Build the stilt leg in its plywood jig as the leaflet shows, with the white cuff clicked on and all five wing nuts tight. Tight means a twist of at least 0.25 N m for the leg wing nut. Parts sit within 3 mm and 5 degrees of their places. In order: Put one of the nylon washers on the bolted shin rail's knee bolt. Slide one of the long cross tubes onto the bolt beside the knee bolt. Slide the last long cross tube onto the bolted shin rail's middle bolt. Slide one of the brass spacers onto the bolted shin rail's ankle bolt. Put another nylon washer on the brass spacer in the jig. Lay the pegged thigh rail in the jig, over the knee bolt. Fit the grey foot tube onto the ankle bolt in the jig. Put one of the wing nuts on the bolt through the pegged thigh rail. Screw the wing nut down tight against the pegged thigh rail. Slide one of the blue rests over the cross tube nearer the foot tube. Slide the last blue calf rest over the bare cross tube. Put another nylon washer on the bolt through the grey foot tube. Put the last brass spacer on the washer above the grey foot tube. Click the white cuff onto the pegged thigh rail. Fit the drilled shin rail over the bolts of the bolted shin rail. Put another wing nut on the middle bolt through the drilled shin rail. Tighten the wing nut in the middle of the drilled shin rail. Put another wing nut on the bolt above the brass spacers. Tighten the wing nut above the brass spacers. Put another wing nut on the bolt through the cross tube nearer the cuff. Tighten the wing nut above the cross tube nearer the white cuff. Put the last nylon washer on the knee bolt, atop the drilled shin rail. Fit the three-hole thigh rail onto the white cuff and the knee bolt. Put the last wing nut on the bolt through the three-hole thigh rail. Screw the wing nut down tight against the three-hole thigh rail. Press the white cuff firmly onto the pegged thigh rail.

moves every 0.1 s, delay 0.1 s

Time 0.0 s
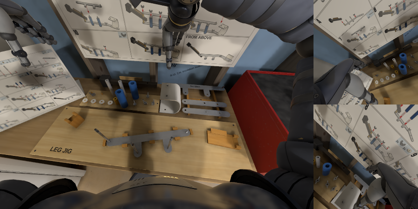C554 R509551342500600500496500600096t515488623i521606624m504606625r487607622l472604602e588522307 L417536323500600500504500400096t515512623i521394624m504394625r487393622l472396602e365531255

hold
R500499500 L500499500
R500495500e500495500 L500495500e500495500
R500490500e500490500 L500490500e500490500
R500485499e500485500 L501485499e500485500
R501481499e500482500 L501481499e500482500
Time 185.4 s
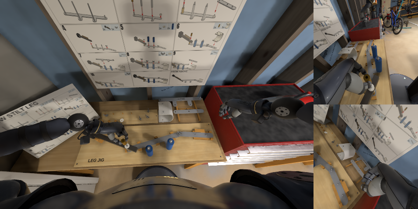C554 R586618318491600499454497589003t515538625i521556625m504556625r487557622l472558609e634529238 L455639291523591467414503449006t515468625i515438626m507455563r490458556l478458551e364568252

L500521501
L500524500
L500521500
L500515499
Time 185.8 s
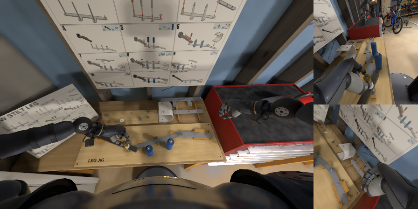C554 R586619318491600499454497589003t515538625i521556625m504556625r487557622l472558609e635529238 L455648291523591466414503449006t515468625i515438626m507455563r490458556l478458551e365571254

L500508499
hold
hold
hold
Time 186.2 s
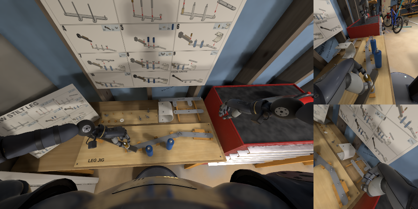C554 R586619318491600499454497589003t515538625i521556625m504556625r487557622l472558609e635529238 L455652291523591466414503449006t515468625i515438626m507455563r490458556l478458551e366573255

Rt500498500i500504501
Rt500481503i501523503m499513503r500505501l500501500
Rt497458500i500550496m499539501r499521503l497513501
Rt500442489i500559486m499556492r499552496l494534498
Rt500448482i499545482m500554484r500558488l495552485
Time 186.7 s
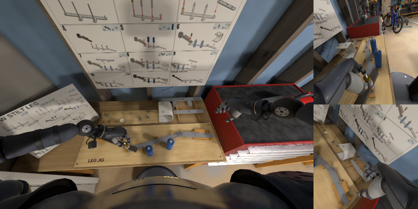C554 R586619318491600499454497589064t514508627i522593626m503583628r487571624l470567610e635529238 L455652291523591467414503449006t515468625i515438626m507455563r490458556l478458551e366573255

Rt500469484r502546483l500549475
Rt501485489i500511492m501514492
Rm501508494r501508494l503512488
Rt501497497r500505495l501505494
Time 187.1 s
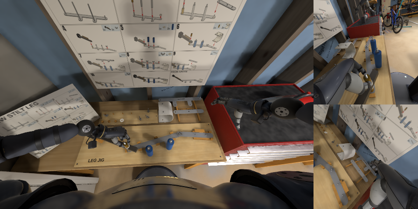C554 R586619318491600499454497588096t515465608i521628608m504626612r488627608l469622587e635529238 L455652291523591467414503449006t515468625i515438626m507455563r490458556l478458551e366573255

Rm500503497
R495500502t500507506i500491507m500490508r500492507l502493508 L500500500t500491497i501509497
R487500506500501500500t500512510i500488510m500488510r500489510l503490511 Lt500501500i500501500
R478504511500503500500t500511509m500489509r500490508l502494507 Lt500501500i500499500
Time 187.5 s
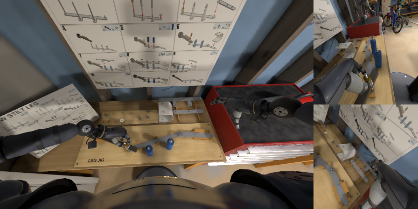C554 R584619318491600499454497589096t515468610i521625611m504625613r488625610l470621589e635530239 L455652291523591467414503449007t515468625i515438626m507455563r490458556l478458551e366573255

R469509516500505500500t500503502i500499500m500500499l501497503 L500499501t501502500i500497500
R462512520500506499500t500496497i500498502m500498501l500498501 L499494502t501503500i500496500
R459515523501508499500t500498498i500498501 L496486505501499500500t500508500i500493500m500500502r500501502l500501501
R458516524501509499500t500501500 L491479511502497501500t500509500i500493500m500500504r501503503l500501503
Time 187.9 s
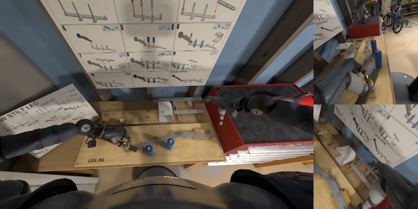C554 R570623326491600499460497592096t515472614i521619616m504619617r488618615l472614595e637551245 L454650292523591467414503449012t516472625i515434626m507455563r490458556l478458551e365573255

R457517523501509499500t500504502 L484473518502494501500t500506500m500502507r500501506l500501503
R456517522501509499500t500503502i500498501m500499500 L479469524503492502500m500502508r500500504l501501505
R456517522501509499500t500508504i499495503m500497501 L476467528504491503500m499501506r500501503l500500503
R456517522501508499500t500501501i500501499m499500500 L474466530504490503500m499500504r500500502l500500503
